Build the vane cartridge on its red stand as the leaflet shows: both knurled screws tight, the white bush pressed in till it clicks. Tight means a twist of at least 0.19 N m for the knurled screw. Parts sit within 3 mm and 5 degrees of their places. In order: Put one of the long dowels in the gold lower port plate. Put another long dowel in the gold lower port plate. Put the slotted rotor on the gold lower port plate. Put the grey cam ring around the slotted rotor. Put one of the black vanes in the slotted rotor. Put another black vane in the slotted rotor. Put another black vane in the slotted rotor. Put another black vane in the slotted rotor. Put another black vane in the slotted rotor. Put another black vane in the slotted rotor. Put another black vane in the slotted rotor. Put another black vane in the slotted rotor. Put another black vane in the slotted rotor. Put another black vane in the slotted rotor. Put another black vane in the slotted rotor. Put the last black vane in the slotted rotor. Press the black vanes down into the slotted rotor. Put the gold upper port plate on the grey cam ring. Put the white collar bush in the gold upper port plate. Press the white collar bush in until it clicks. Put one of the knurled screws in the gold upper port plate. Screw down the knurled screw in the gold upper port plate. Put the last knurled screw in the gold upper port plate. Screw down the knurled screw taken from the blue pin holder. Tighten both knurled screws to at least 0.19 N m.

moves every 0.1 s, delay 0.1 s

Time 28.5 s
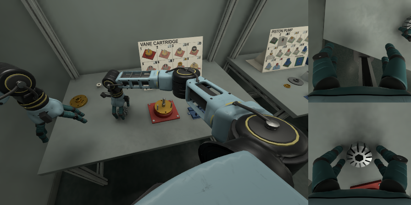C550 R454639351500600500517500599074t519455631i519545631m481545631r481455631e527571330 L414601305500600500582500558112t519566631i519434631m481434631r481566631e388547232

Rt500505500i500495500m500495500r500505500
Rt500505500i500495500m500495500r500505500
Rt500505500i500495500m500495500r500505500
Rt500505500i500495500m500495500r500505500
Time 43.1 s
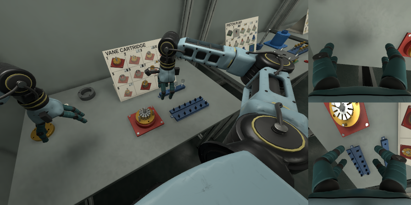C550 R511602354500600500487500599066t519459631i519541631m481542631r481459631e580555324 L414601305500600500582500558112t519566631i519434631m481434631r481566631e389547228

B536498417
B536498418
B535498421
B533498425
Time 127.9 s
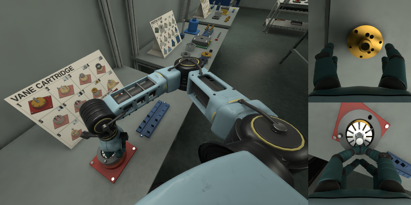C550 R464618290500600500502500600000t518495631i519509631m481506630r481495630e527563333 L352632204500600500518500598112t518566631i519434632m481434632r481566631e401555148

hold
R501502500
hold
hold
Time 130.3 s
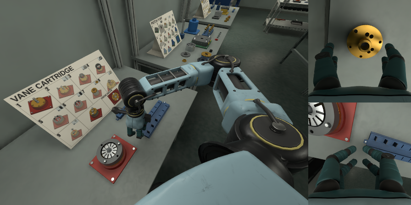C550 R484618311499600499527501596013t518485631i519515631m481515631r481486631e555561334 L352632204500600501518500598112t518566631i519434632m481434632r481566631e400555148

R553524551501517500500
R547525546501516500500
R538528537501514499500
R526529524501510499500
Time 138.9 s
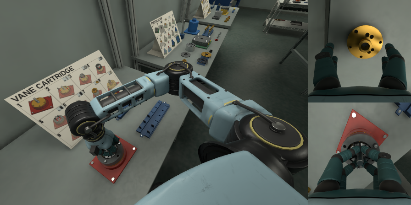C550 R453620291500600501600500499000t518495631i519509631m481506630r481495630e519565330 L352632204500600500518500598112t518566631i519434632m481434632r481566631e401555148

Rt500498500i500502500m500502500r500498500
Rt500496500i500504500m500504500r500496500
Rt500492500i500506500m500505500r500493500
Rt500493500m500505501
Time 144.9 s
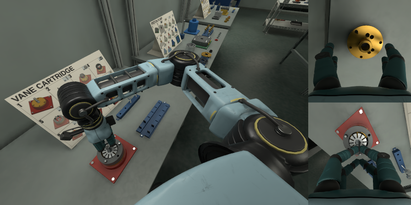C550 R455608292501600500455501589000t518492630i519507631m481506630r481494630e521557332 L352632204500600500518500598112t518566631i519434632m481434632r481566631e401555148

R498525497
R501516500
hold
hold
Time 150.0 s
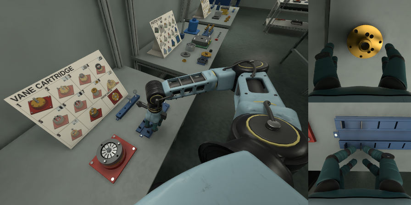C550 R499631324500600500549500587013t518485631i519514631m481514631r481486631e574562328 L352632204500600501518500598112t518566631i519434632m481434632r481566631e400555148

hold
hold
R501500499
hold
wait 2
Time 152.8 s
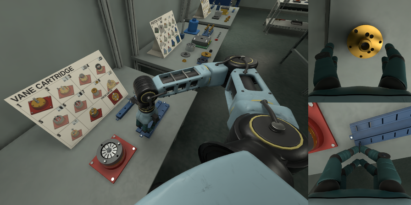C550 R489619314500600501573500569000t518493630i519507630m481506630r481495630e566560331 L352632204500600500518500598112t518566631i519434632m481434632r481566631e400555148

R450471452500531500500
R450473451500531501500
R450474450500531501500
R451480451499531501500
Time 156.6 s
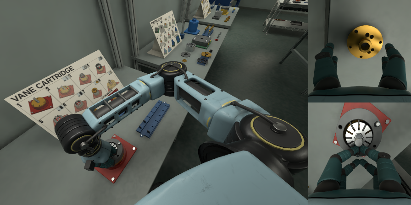C550 R453620280500600500600500498000t518492631i519508631m481507630r481494630e513564328 L352632204500600500518500598112t518566631i519434632m481434632r481566631e401555148

Rt500496500
Ri500504500r500496500
Rm500503500r500496500
R501498499t500499500r500496500
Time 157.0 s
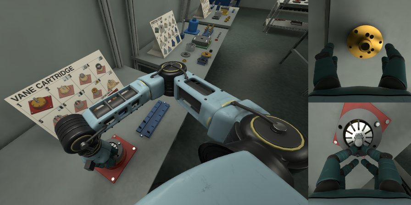C550 R453620280500600500600500498008t518487631i519512631m481511630r481490630e513564328 L352632204500600500518500598112t518566631i519434632m481434632r481566631e401555148

R501490499t500499500i500502500m500502500
R502481501500499500500
R507471508500494500500t500499500m500501500
R514467518500487500500m500501500
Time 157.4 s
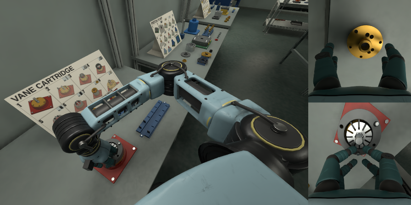C550 R453617280500600500600500499011t518486631i519514631m481513630r481486631e513563328 L352632204500600500518500598112t518566631i519434632m481434632r481566631e401555148

R526476535500478500500m500501500
R537492550500471500500m500501500
R544509559500467500500m500500501
R546520562500466499500
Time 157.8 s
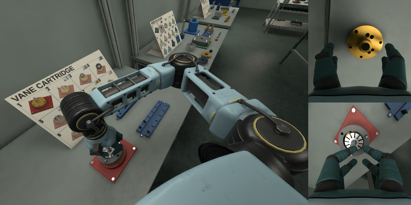C550 R460609290499600500598501520013t518486631i519515631m481514630r481486631e524559333 L353632204500600501518499598112t518566631i519434632m481434632r481566631e401555148

R546527562500465499500
R545531561500465499500
R544532559500466500500
R543532557501467500500
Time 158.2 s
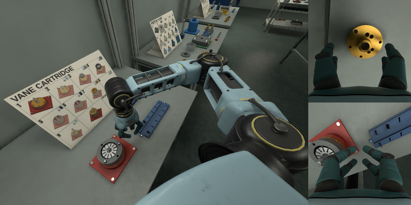C550 R473616308500600500585501552013t518486631i519515631m481514631r481486631e548561335 L352632204500600501518499598112t518566631i519434632m481434632r481566631e401555148

R536533548501470500500
R528534536501475500500
R517532522501483500500
R509526510
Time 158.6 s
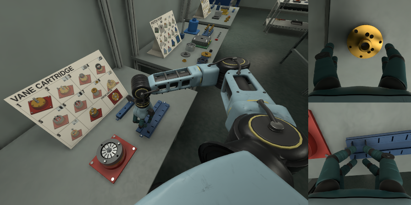C550 R487628328500600499557501582013t518486631i519515631m481514631r481486631e563562332 L352632204500600501518500598112t518566631i519434632m481434632r481566631e400555148

R503516503
hold
hold
hold
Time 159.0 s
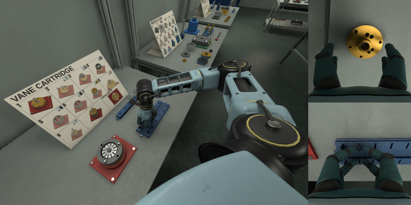C550 R489635330500600500551500586013t518486631i519515631m481514631r481486631e564564331 L352632204500600500518500598112t518566631i519434632m481434632r481566631e401555148

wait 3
Rt500504500i500496500m500494499r500504500
Rm500494499
Rt500504500i500496500m500495500
Rt500504500i500496500m500496500r500504500
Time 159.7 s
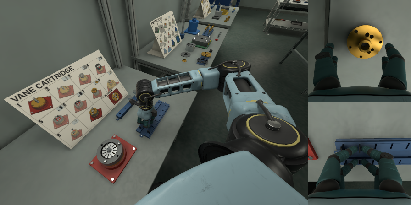C550 R489635330500600500551500586007t518489631i519512631m481510631r481489631e564564331 L352632204500600500518500598112t518566631i519434632m481434632r481566631e401555148

Rt500504500i500496500m500496500r500504500
Rt500504500i500496500m500496500
R501500500t500504500i500495500r500504500
Rt501500500i500499500m500499500r500502500
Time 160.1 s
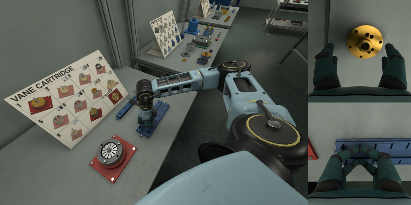C550 R489635330500600500551500586000t518492631i519509631m481506631r481492631e564564331 L352632204500600500518500598112t518566631i519434632m481434632r481566631e401555148

Rt500503498i500494497m500495498r500504498
Rt500506496i500489494m500490495r500509495
Rt500509496i500487493m500487493r500512494
Ri500488494
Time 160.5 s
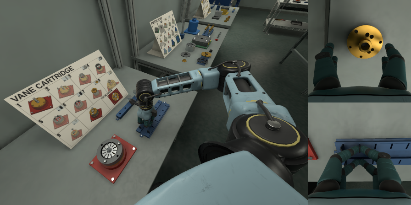C550 R489635330500600500551500586000t518493630i519508631m481505631r481493630e564564331 L352632204500600500518500598112t518566631i519434632m481434632r481566631e401555148

hold
hold
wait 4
R501491500
R500481499500498500500
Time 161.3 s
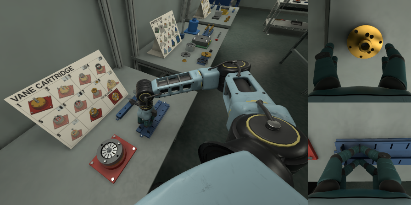C550 R489635330500600500551500586000t518493630i519508631m481505630r481494630e564564331 L352632204500600500518500598112t518566631i519434632m481434632r481566631e401555148

R496468493500491500500e497486503
R490461485500481500500
R478460470500470500500
R468463457500462499500
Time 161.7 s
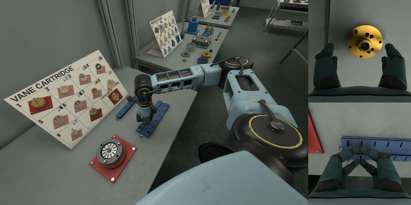C550 R488627329499600500543500590000t518493630i519508631m481505630r481493630e564561332 L352632204500600500518500598112t518566631i519434632m481434632r481566631e400555148

R460466447500457499500
R458466444500455500500
R458467443499455500500
R460471445499457500500
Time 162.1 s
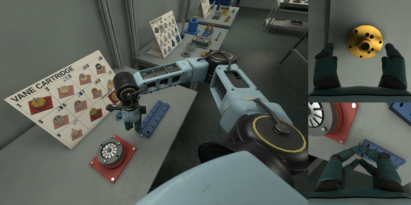C550 R475615313500600501498499600000t518493630i519508631m481505630r481493630e549558335 L352632204500600500518500598112t518566631i519434632m481434632r481566631e401555148

R469490456499465500500
R478510469499475500500
R489522484499486501500
R496523493
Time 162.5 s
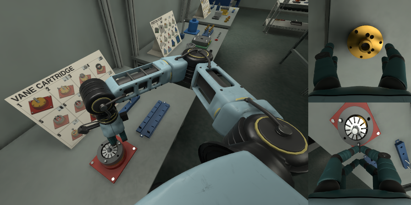C550 R464610298501600501456500590000t518493630i519508631m481505630r481493630e531557335 L352632204500600500518500598112t518566631i519434632m481434632r481566631e401555148

R501515498
hold
hold
hold
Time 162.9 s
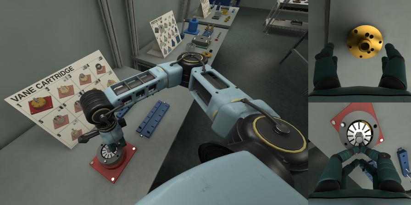C550 R462616296500600500451500587000t518493630i519508631m481505630r481493630e529559334 L352632204500600500518500598112t518566631i519434632m481434632r481566631e401555148

R501500500
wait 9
R502500500
R502501500
R502503499
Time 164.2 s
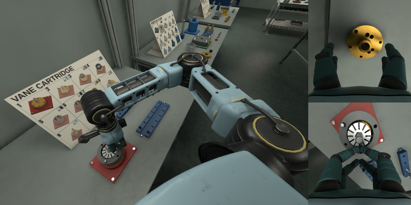C550 R462616296500600500451500587000t518493630i519508631m481505630r481493630e529560334 L352632204500600500518500598112t518566631i519434632m481434632r481566631e401555148

R502505499t500507497i501488495
R501506499i501488495
R501506500i501488495
R501505500i501488494
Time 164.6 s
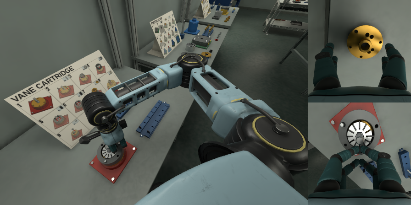C550 R462618296500600500451500587000t518493630i519508631m481505630r481493630e529560334 L352632204500600500518500598112t518566631i519434632m481434632r481566631e401555148

R501505500i501488494
R502505500i501488494
R502505500i501488495
Ri502488495
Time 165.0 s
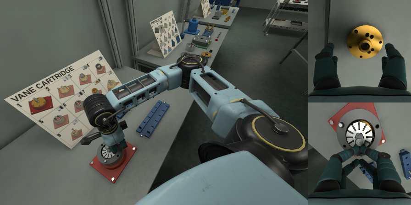C550 R462619296500600500451500587000t518493630i519508631m481505630r481493630e529561334 L352632204500600500518500598112t518566631i519434632m481434632r481566631e401555148

R501501500i502488495
Ri502488494
Ri502488494
Ri502488494
Rt500505498i501491496m500492496r500508496
Rt500502499i500497499m500497499r500503499
Rt500499500i500501500m500501500r500499500
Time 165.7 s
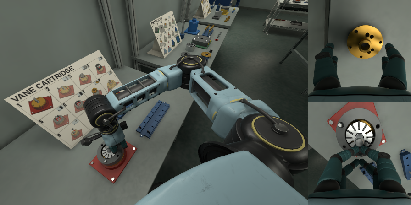C550 R462620296500600500451500587000t518493631i519508631m481505630r481493630e529562334 L352632204500600500518500598112t518566631i519434632m481434632r481566631e401555148

Rt500497500i500503500m500503500r500497500
Rt500495500i500505500m500505500r500495500
Rt500493500i500506500m500507500r500495500
Rt500495500i500504500r500495500
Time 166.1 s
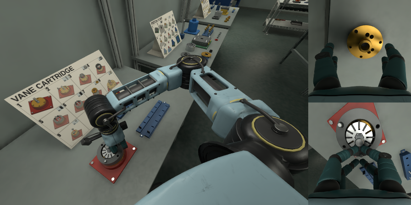C550 R462620296500600500451500587004t518490631i519510631m481508631r481491630e529562334 L352632204500600500518500598112t518566631i519434632m481434632r481566631e401555148

hold
R501498499m500503500
R501491499r500499501
R502482500500501500500
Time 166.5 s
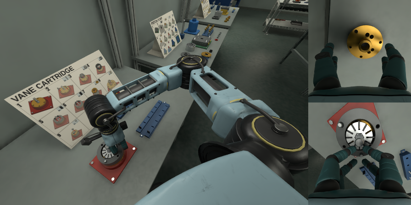C550 R462620296500600500451500587013t518485631i519514631m481514631r481486630e529562334 L352632204500600500518500598112t518566631i519434632m481434632r481566631e401555148

R504472501500507500500
R509468504500515500500e508484503
R524484513500526500500e526490505
R540507523500535500500
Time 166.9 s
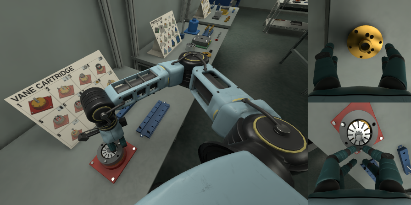C550 R463612296500600500457500590013t518485631i519514631m481515631r481485631e530558334 L352632204500600500518500598112t518566631i519434632m481434632r481566631e401555148

R553526531500541499500
R558533533500544499500
R558534533500544499500
R554533530500542499500
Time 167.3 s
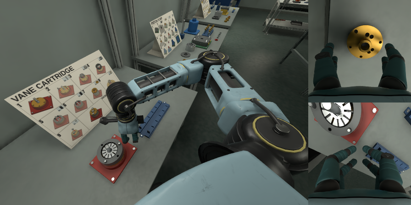C550 R478617305499600500500500600013t518485631i519514631m481515631r481485631e549559335 L352632204500600500518500598112t518566631i519434632m481434632r481566631e401555148

R544534524500537499500
R533534517500530499500
R519531510501519500500
R509524505
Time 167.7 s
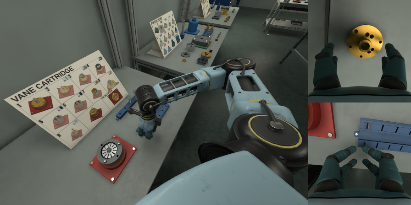C550 R493629314500600499544501590013t518485631i519514631m481515631r481485631e567563331 L352632204500600501518499598112t518566631i519434632m481434632r481566631e400555148

R503515501501503500500
hold
hold
hold
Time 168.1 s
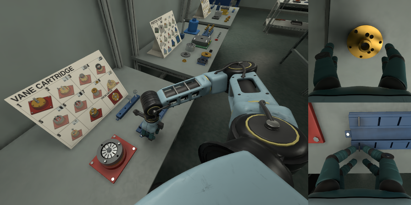C550 R495635315500600500551500586013t518485631i519514631m481515631r481485631e569565330 L352632204500600500518500598112t518566631i519434632m481434632r481566631e400555148

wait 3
Rt500504500i500495500m500496500r500506500
R502499500
Rt500504500i500495500m500496500r500506500
Rt500504500i500495499m500496500r500506499
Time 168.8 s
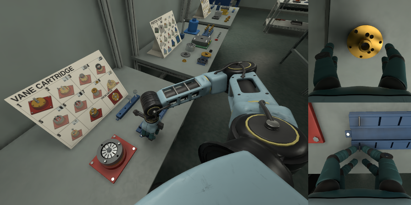C550 R495635315500600500551500586007t518488631i519512631m481513631r481489632e569565330 L352632204500600500518500598112t518566631i519434632m481434632r481566631e400555148

Rt500504501i500495500m500496501r500505500
Rt500504500i500495500m500496500
Rt500499500i500501500m500495500
Rt500503498i500496498m500496498r500504498
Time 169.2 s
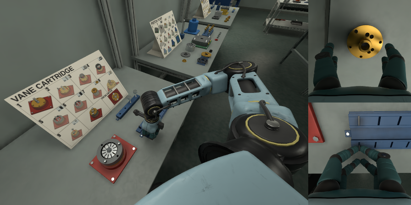C550 R496635315500600500551500586000t518491632i519508632m481509631r481494631e569565330 L352632204500600500518500598112t518566631i519434632m481434632r481566631e400555148

Rt500506497i500491495m500492496r500509495
Rt500510496i500486494m500488494r500513493
Ri500487494m500488494
R501500499r500512494
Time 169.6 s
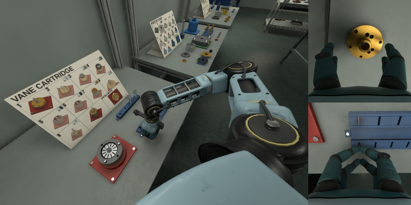C550 R496635315500600500551500586000t518492631i519507631m481507631r481496631e569565329 L352632204500600500518500598112t518566631i519434632m481434632r481566631e400555148

R501496499
R501488499i500487494
R499477498
R494467496
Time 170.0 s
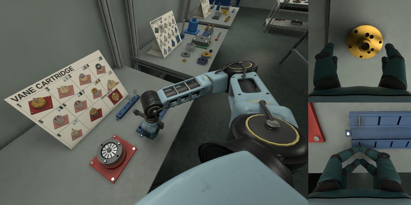C550 R496635315500600500551500586000t518493631i519507631m481507631r481496631e569564329 L352632204500600500518500598112t518566631i519434632m481434632r481566631e400555148

R482461490e479488509
R467461481e459490514
R455463474e443490516
R447465469
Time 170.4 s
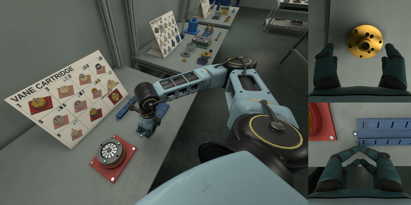C550 R492624313500600501551500586000t518493631i519507631m481507631r481496631e564561332 L352632204500600500518500598112t518566631i519434632m481434632r481566631e400555148

R445465467
R444466466
R444471465
R444480465
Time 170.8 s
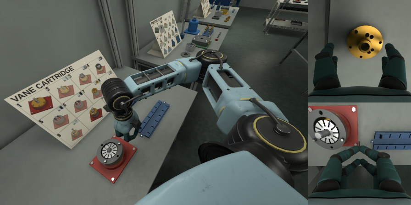C550 R472610302501600501551499586000t518493631i519507631m481507631r481496631e540557335 L352632204500600500518500598112t518566631i519434632m481434632r481566631e401555148

R453496471
R467515480
R483527490
R494528496
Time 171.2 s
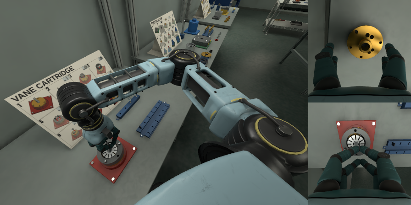C550 R455607292501600500551499586000t518493631i519507631m481507631r481496631e520556332 L352632204500600500518500598112t518566631i519434632m481434632r481566631e401555148

R500521499
hold
hold
hold
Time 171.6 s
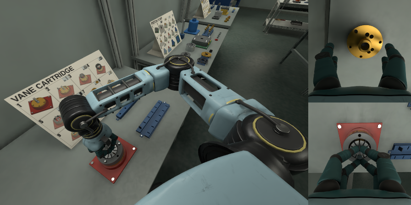C550 R453615291500600500551500586000t518493631i519507631m481507631r481496631e518560330 L352632204500600500518500598112t518566631i519434632m481434632r481566631e401555148

hold
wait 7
R501500500
R501501501
R501502501
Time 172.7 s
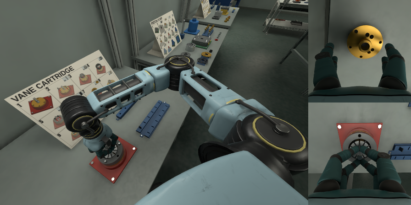C550 R453615291500600500551500586000t518493631i519507631m481507631r481496631e518560331 L352632204500600500518500598112t518566631i519434632m481434632r481566631e401555148

R501503501
R502504500
R502505500
R502506500
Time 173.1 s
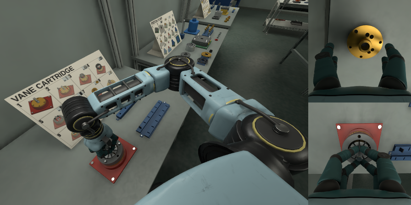C550 R453617291500600500551500586000t518493631i519507631m481507631r481496631e519561331 L352632204500600500518500598112t518566631i519434632m481434632r481566631e401555148

R501506500
R501506500
R501506499
hold
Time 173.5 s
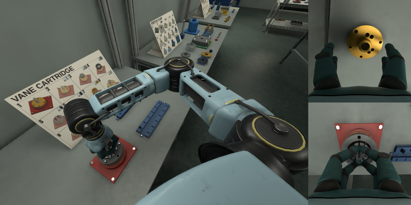C550 R453619291500600500551500586000t518493631i519507631m481507631r481496631e519562330 L352632204500600500518500598112t518566631i519434632m481434632r481566631e401555148

R502502500
Rt500507497i500486493
hold
R501500500
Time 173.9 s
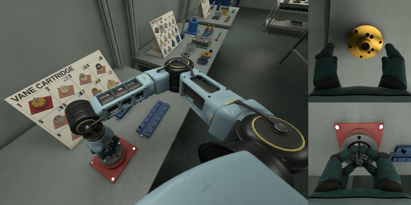C550 R453620291500600500551500586000t518493631i519507631m481507631r481496631e519562330 L352632204500600500518500598112t518566631i519434632m481434632r481566631e401555148

hold
Rt500505498i500490495m500491496r500509496
Rt500502500i500496499m500497499r500503499
Rt500499500i500501500m500501500r500499500
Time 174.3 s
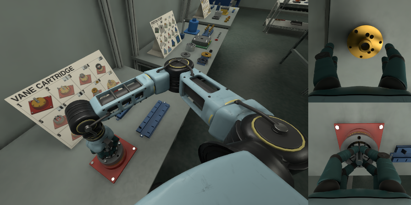C550 R453620291500600500551500586000t518492631i519507631m481507631r481495631e519562330 L352632204500600500518500598112t518566631i519434632m481434632r481566631e401555148

Rt500497500i500503500m500503500r500497500
Rt500495500i500505500m500505500r500495500
Rt500493500i500507500m500505500r500492500
Rt500496500i500505500
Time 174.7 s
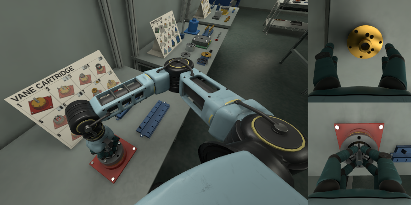C550 R453620291500600500551500586006t518488631i519510631m481511631r481492631e519562330 L352632204500600500518500598112t518566631i519434632m481434632r481566631e401555148

Rm500503500
R501498499
R501491499
R502481501r500499500
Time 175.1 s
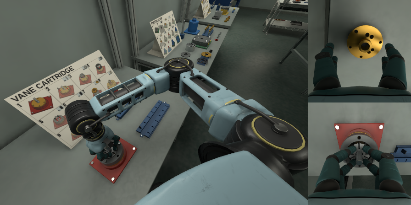C550 R453620291500600500551500586013t518485631i519514631m481514631r481486631e519562330 L352632204500600500518500598112t518566631i519434632m481434632r481566631e401555148

R508471506
R516468514
R529481527
R541500540
